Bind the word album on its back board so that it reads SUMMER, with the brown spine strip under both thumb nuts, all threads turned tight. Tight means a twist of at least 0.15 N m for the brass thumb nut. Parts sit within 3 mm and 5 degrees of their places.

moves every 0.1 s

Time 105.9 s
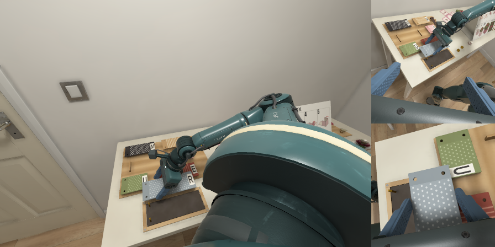C535 R476632328449585486473499596075e572552345 L434560271546561564587486452110e396582186

R529505468
R522505476
R514504484500500500500
R507502492
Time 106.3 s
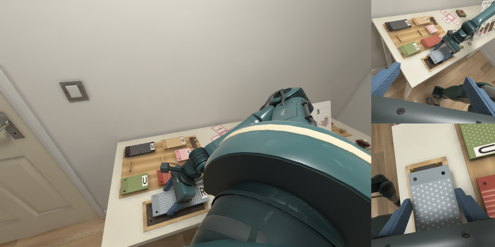C535 R486633317449585486472500596075e576548343 L434560271546561564587486452110e396582186

hold
hold
hold
R494500499
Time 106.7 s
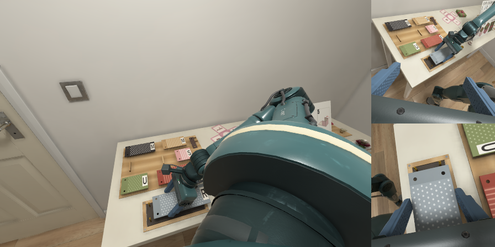C535 R487634316449585486472500596075e576548342 L434560271546561564587486452110e396582186

R488500497
R485501496
R485501496499499500500
R490502498
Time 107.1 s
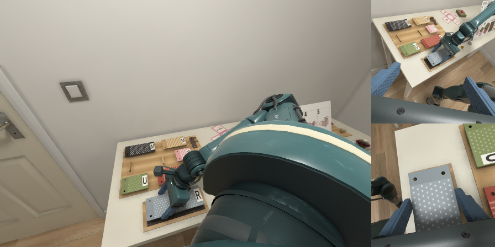C535 R480634314449585484472501596075e573553344 L434560271546561564587486452110e396582186

R495503499
R499504499
R500506500
R500510501
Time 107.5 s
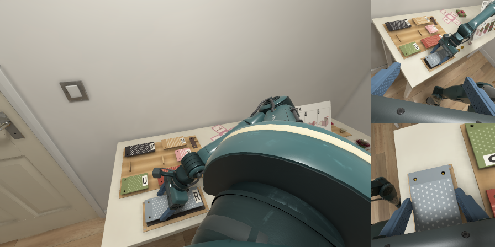C535 R480636314449585484471500596075e571555345 L434560271546561564587486452110e396582186

R500513500
R500514500e495507501
R500514500e495505502
R500508500
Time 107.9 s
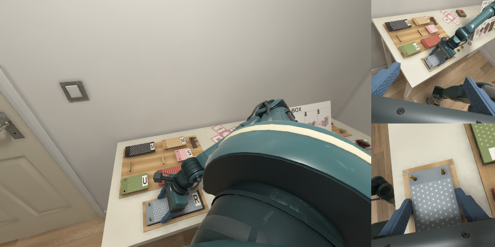C535 R480642314449585484471501596075e570558345 L434560271546561564587486452110e396582186

hold
hold
R500501500500500500513
hold
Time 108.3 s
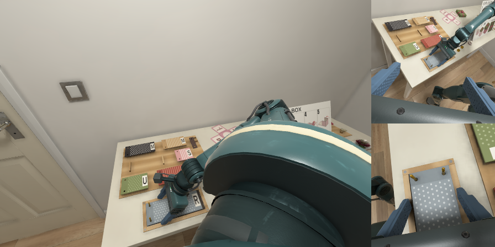C535 R480642314449585485471500596085e569558345 L434560271546561564587486452110e396582186

hold
hold
R500497501
R500492501
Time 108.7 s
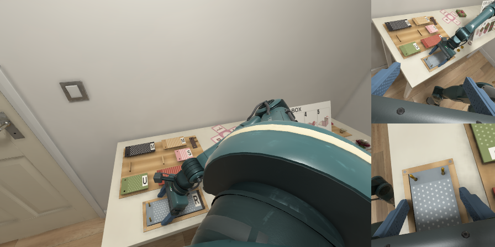C535 R480641314449585485472500596088e570558345 L434560271546561564587486452110e396582186

R500483502
R501474507
R503475519500500499500
R505485533501500498500
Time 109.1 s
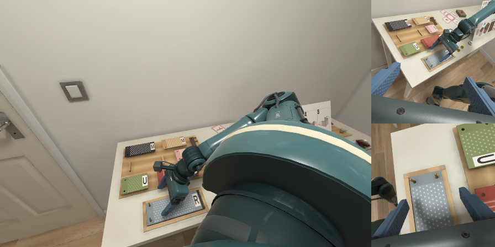C535 R481632320450585485472500596088e573552344 L434560271546561564587486452110e396582186

R506495544501501497500
R507499549501501497500
R507500549
R506501546
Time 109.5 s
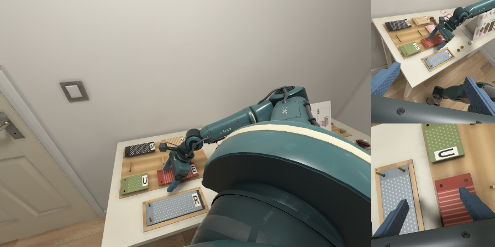C535 R484631341452587487473500596088e575547343 L434560271546561564587486452110e396582186

R504502537
R502501525
R501500513
R501500505
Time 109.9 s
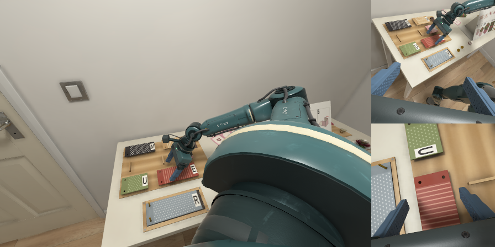C535 R485632350452587487473500596088e575547343 L434560271546561564587486452110e396582186

hold
hold
R500506499
R500513499499499500500
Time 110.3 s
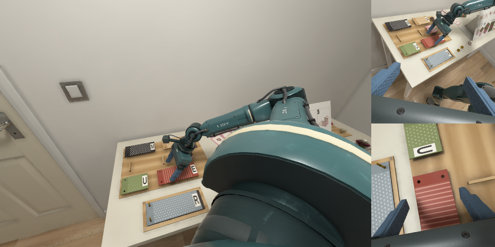C535 R485633351452587487473499596088e575547344 L434560271546561564587486452110e396582186

R500518500
R500518501
R500513500
R501506500
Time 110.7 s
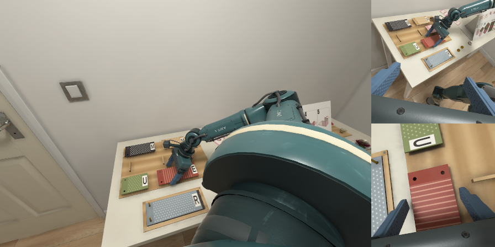C535 R485640351452587486472500596088e573551344 L434560271546561564587486452110e396582186

R500502500
R500501500
hold
R500500500500501500481
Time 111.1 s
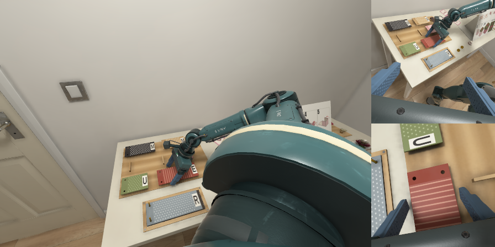C535 R485640351452587486472500596088e573551345 L434560271546561564587486452110e396582186

hold
R500500500500500500500
hold
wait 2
R500499500
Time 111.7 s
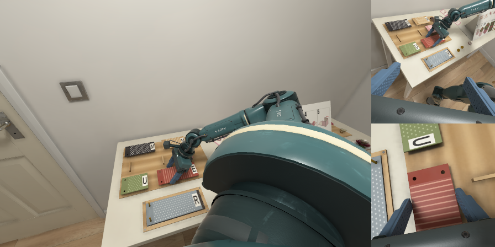C535 R485640351452587486473500596075e573551345 L434560271546561564587486452110e396582186

R500494500500500500492
R500488498
R501482493
R501480486
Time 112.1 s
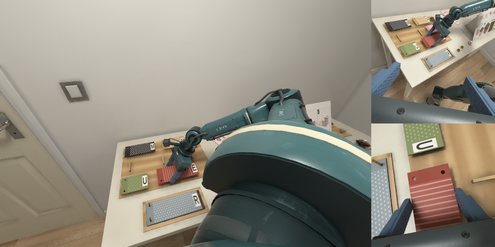C535 R485636349452587486473500596075e574549344 L434560271546561564587486452110e396582186

R501486472
R501495460
R502500454501500500500
R502502455
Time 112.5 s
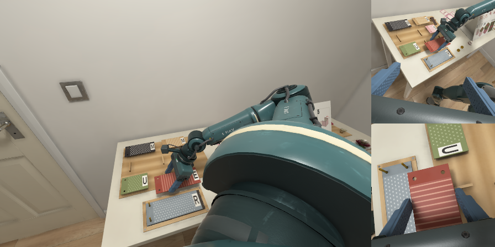C535 R486632334452587487473499596075e577546342 L434560271546561564587486452110e396582186

R502504457
R501505463
R500504473
R500503482
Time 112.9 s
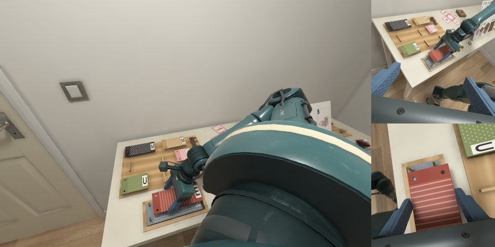C535 R486634319452587487472499596075e575549343 L434560271546561564587486452110e396582186

R500501491
hold
hold
hold
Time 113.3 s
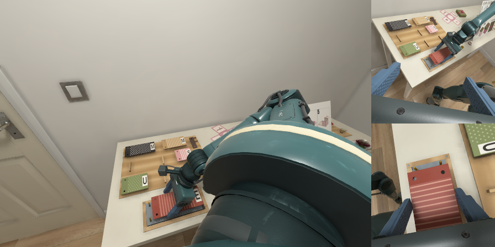C535 R486634316452587486472500596075e575550343 L434560271546561564587486452110e396582186

R495500499
R490500497
R487501496
R487501497
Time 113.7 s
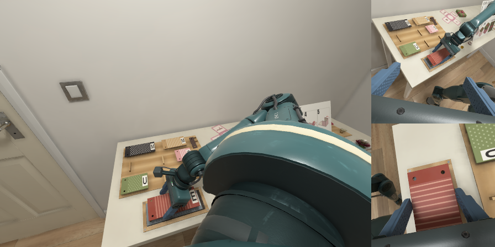C535 R482634315452587486472500596075e573553344 L434560271546561564587486452110e396582186

R491502498
R496503499
R499504500
R500505500
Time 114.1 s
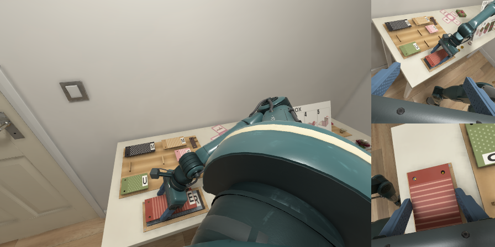C535 R480636314452587487472500596075e570556345 L434560271546561564587486452110e396582186

R500508500
R500511500e495503502
R500512500
R500511501
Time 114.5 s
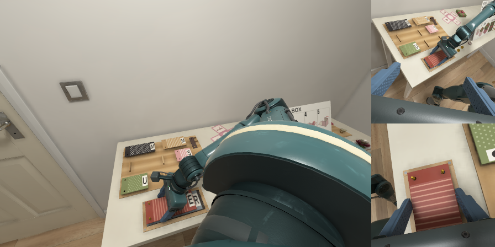C535 R480640314452587486472500596075e569557346 L434560271546561564587486452110e396582186

R501508499
hold
R500500500
hold
R500500500500500499513
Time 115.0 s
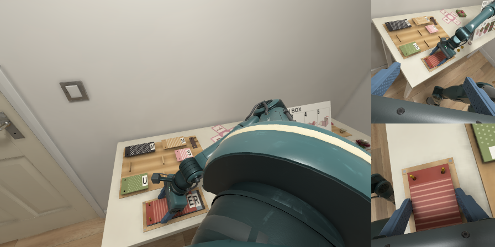C535 R480642314452587486472500596075e568558346 L434560271546561564587486452110e396582186

hold
hold
hold
R500499500
R500493500
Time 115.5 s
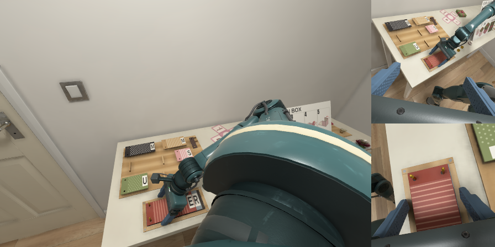C535 R480642314453587486472500596088e568559346 L434560271546561564587486452110e396582186

R499486502
R496479507
R491475515
R483482528499500501500
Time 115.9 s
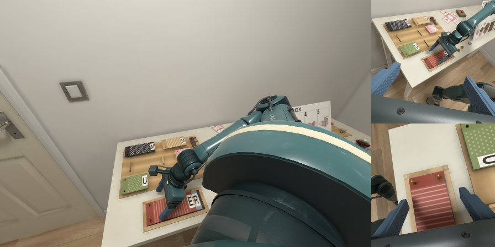C535 R478633318453587487472500596088e570555346 L434560271546561564587486452110e396582186

R476493539
R473498544
R472499546500500501500
R472499546500500502500
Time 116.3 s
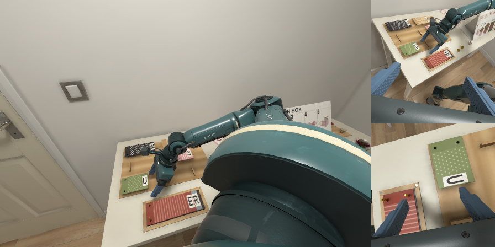C535 R467631336452586486473500596088e564557348 L434560271546561564587486452110e396582186

R473500546
R472499546500500501500
R472499546500500501500
R472499547e470509506
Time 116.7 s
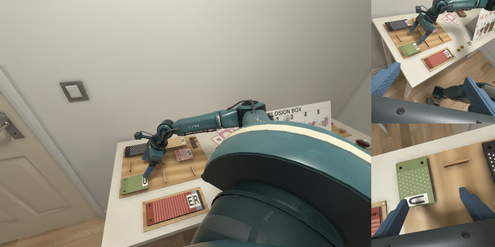C535 R455631356450586485472500596088e554562351 L434560271546561564587486452110e396582186

R472500547500500501500e467508505
R472500547500500502500
R473500546
R474501545
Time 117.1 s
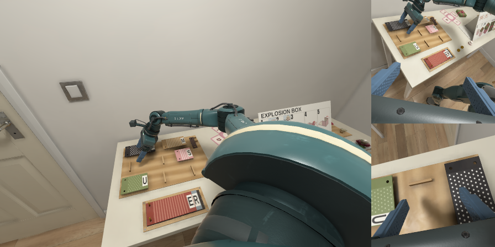C535 R444631376449585485472500596088e537566352 L434560271546561564587486452110e396582186

R476502541
R482502530
R489502519
R496502510501501500500
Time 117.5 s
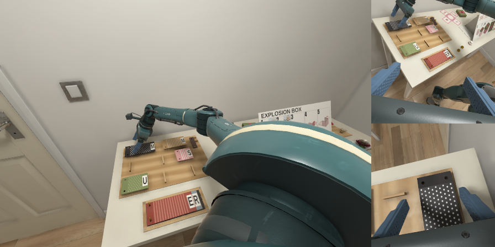C535 R436631388449585485472500596088e521568351 L434560271546561564587486452110e396582186

hold
hold
hold
R501506500
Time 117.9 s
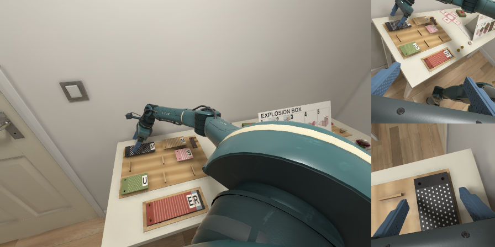C535 R435632389449585486473500596088e520568351 L434560271546561564587486452110e396582186

R502513500
R501518500
R501519501
R501514500
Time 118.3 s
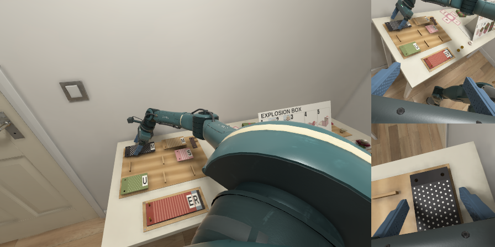C535 R436638390449585486473500596088e518571349 L434560271546561564587486452110e396582186

R500506500
R500501501
hold
hold
R500500500499501500481
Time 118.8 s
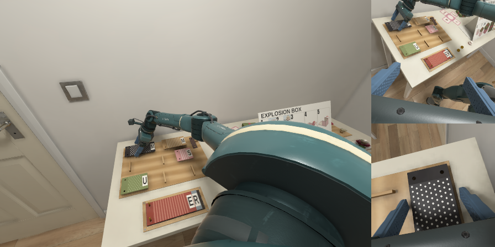C535 R436640390449585486473500596088e517572349 L434560271546561564587486452110e396582186

hold
R500500500500500500500
hold
R500499500
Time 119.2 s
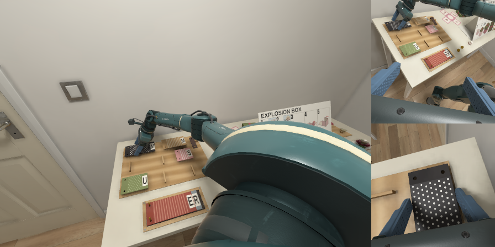C535 R436640390449585486473500596076e517572349 L434560271546561564587486452110e396582186

R500493500
R501486498
R506480492500500500490
R512480483
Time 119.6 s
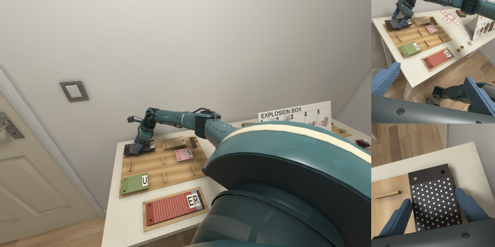C535 R437635388449585486473500596075e522569350 L434560271546561564587486452110e396582186

R521487471
R528496460
R532500454500499500500
R532500452
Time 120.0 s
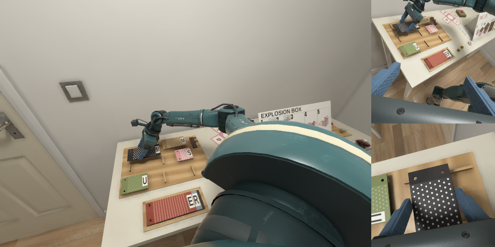C535 R448632373448585486473499596075e543566352 L434560271546561564587486452110e396582186

R531501452
R531501453
R531500454
R531500454
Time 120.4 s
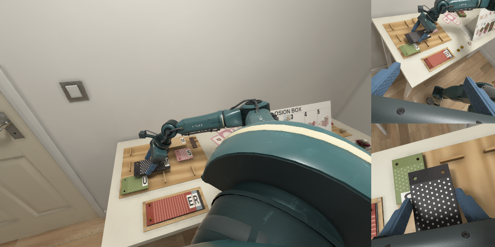C535 R461632353448584486473499596075e559560349 L434560271546561564587486452110e396582186

R531501453
R531501454500500499500
R531501455
R529502457
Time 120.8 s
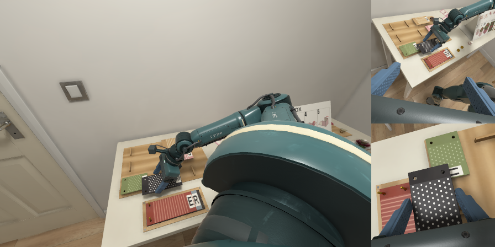C535 R475632333449585486473499596075e570553346 L434560271546561564587486452110e396582186

R527504460
R524505464
R518504473
R512503482
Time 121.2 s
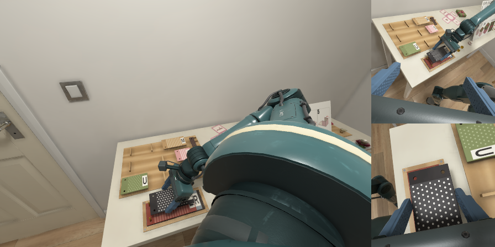C535 R485633318449585485473500596075e575549343 L434560271546561564587486452110e396582186

R506502492
hold
hold
R493500499
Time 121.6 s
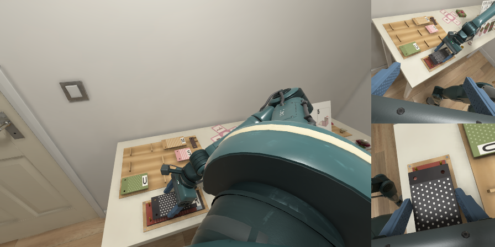C535 R486634316449585485473500596075e576548343 L434560271546561564587486452110e396582186

R487500497
R486501497501500501500
R488501498
R493503498
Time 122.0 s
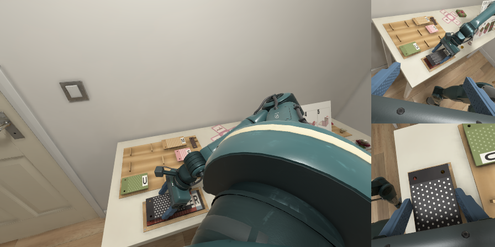C535 R481634315448584486472499596075e573553344 L434560271546561564587486452110e396582186

R498505499
R500507500
R500509500
R500512500
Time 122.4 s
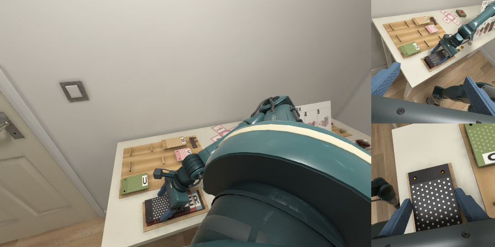C535 R480637314448584486472499596075e571556345 L434560271546561564587486452110e396582186

R500513500
R500508500
hold
hold
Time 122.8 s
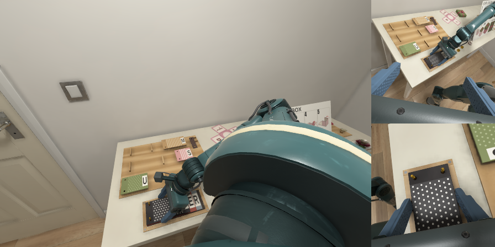C535 R480641314448584486472499596075e571557345 L434560271546561564587486452110e396582186

R500501501500500500513
hold
hold
hold
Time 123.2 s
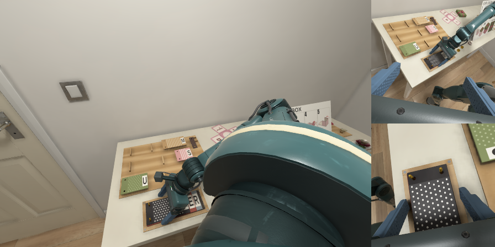C535 R480641315448584486472500596088e571557345 L434560271546561564587486452110e396582186

R500498499
R500492499
R500486502
R500480510
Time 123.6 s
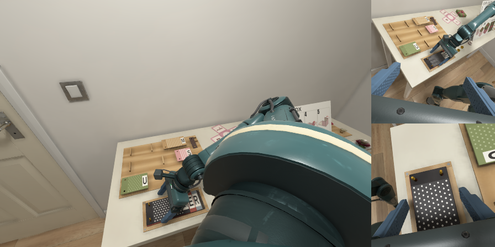C535 R480637315448584486473500596088e571556345 L434560271546561564587486452110e396582186

R501477520500500499500
R501484534
R501494547500500499500
R501498553500499499500
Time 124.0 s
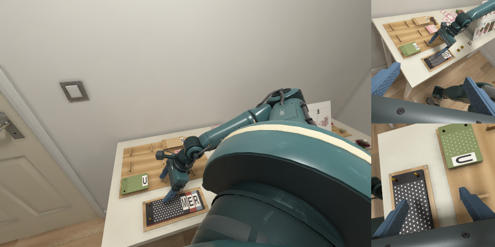C535 R481631332450585486473500596088e575549344 L434560271546561564587486452110e396582186

R501499554500499499500
R501500554500500499500
R502500553500500499500
R501500554500500499500
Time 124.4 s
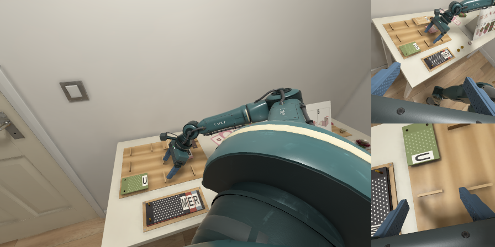C535 R482631355451586486473500596088e574549344 L434560271546561564587486452110e396582186

R501500554
R501500554501500499500e486508507
R501499555e481509509
R501500554501500498500
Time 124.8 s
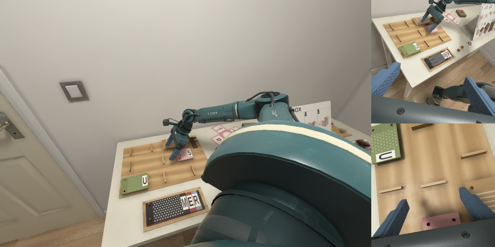C535 R482631379452587486473500596088e567553347 L434560271546561564587486452110e396582186

R502501554
R502501553
R501502548
R501502535
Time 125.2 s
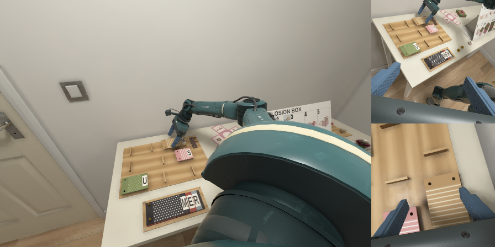C535 R483631399454587486472500596088e555559351 L434560271546561564587486452110e396582186

R501502522
R501501511
hold
hold
hold
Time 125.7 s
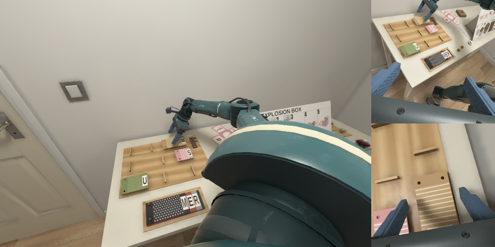C535 R483632403454588487473500596088e550561352 L434560271546561564587486452110e396582186

R501506501
R502512501
R502518500
R501519500
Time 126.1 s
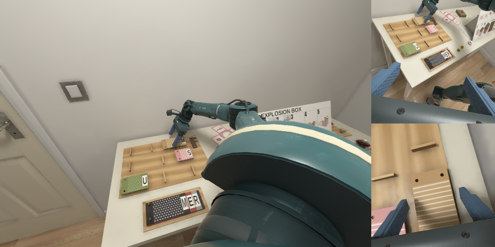C535 R484636404454588487473500596088e549563352 L434560271546561564587486452110e396582186

R500514500500500501500
R500507500
hold
hold
